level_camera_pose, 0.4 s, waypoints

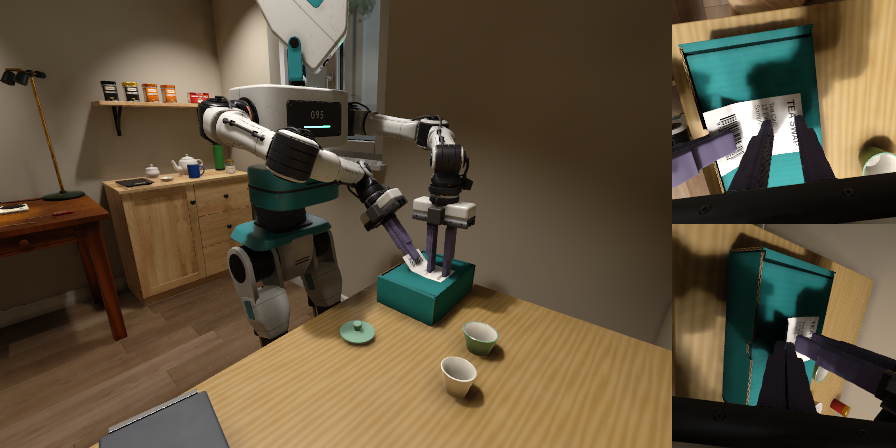R 194 331 736, 51 71 -48, 52 -71 -49, 0. L 245 343 687, 2 100 -2, 73 -3 -68, 27. Base. Camera 426, 0 32 95, 100 0 0
R549583434551571452552429451000 L561586422502600498573497432027 B500500500

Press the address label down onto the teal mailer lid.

R548583434552571452551429451015 L561587422503600498573496432027
